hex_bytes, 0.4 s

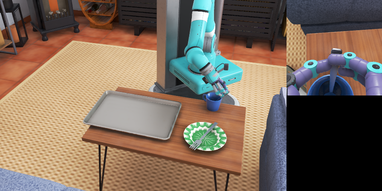R 347 751 1087, 63 70 -34, -38 -10 -92, 1, tips 0 -10 110, 10 -1 108, -10 11 110. Camera 1268, -1 57 82, 100 2 0

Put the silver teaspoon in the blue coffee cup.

8458096E88008008009D78007107F280094C80C800907819
